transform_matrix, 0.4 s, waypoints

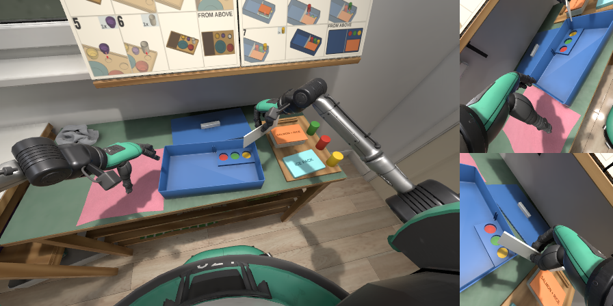R 518 -188 140, 1 0 -100, 87 50 1, 0, tips 15 38 124, 23 52 126, 6 53 125, -10 42 56, -22 42 51. L 383 202 144, 0 0 -100, -87 50 0, 96, tips 15 12 123, 21 -106 124, 4 -106 125, -13 -107 122, -28 -104 102. Base. Head -8 49. Camera 113 -11 567, 58 -9 -81, -14 -99 1
right matrix: -0.500 0.866 0.010 0.518 0.866 0.500 0.001 -0.188 -0.004 0.009 -1.000 0.140; gripper: 0.000; thumb: 0.015 0.038 0.124; index: 0.023 0.052 0.126; middle: 0.006 0.053 0.125; ring: -0.010 0.042 0.056; little: -0.022 0.042 0.051
left matrix: -0.499 -0.867 -0.001 0.383 -0.867 0.499 0.002 0.202 -0.002 0.002 -1.000 0.144; gripper: 0.096; thumb: 0.015 0.012 0.123; index: 0.021 -0.106 0.124; middle: 0.004 -0.106 0.125; ring: -0.013 -0.107 0.122; little: -0.028 -0.104 0.102
base: 0.000 0.000 0.000
head: -0.140 0.856

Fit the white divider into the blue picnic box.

right matrix: -0.828 0.561 0.006 0.450 0.561 0.828 0.012 -0.051 0.002 0.014 -1.000 0.142; thumb: 0.017 0.053 0.118; index: 0.021 0.043 0.122; middle: 0.006 0.045 0.121; ring: -0.011 0.042 0.056; little: -0.021 0.041 0.051
head: -0.142 0.853
